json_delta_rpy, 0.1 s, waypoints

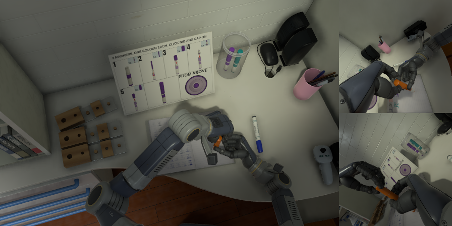R 462 24 96, 0 100 9, 100 0 0, 13, tips 15 32 124, 24 60 126, 7 59 125, -9 40 62, -21 40 56. L 463 30 154, -1 -5 -100, -50 86 -4, 11, tips 15 -33 125, 25 -59 126, 7 -59 125, -10 -44 56, -22 -41 51. Base. Camera 127 176 1132, 39 1 -92, 6 -100 1

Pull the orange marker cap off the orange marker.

{"right": {"rotation": {"roll": -0.3, "pitch": -0.2, "yaw": -0.1}, "grip": 0.00, "thumb": {"thumb_x": 0.9, "thumb_y": 13.1, "thumb_z": -3.8}, "index": {"index_x": -1.0, "index_y": -7.7, "index_z": -2.0}, "middle": {"middle_x": -0.3, "middle_y": -5.9, "middle_z": -2.0}, "ring": {"ring_x": -1.0, "ring_y": 0.1, "ring_z": -3.5}, "little": {"little_x": 0.0, "little_y": 0.2, "little_z": -2.6}}, "left": {"position": {"x": 0.0, "y": 0.0, "z": 0.1}, "rotation": {"roll": 0.4, "pitch": 0.1, "yaw": 0.0}, "grip": 0.00, "thumb": {"thumb_x": 2.2, "thumb_y": -12.7, "thumb_z": -4.3}, "index": {"index_x": -2.6, "index_y": 10.5, "index_z": -3.7}, "middle": {"middle_x": -0.9, "middle_y": 4.3, "middle_z": -2.1}, "ring": {"ring_x": -0.3, "ring_y": 0.6, "ring_z": 0.5}, "little": {"little_x": 0.6, "little_y": 0.0, "little_z": 1.0}}, "base": {"forward": 0.2, "left": -0.2, "turn_left": 0.0}}
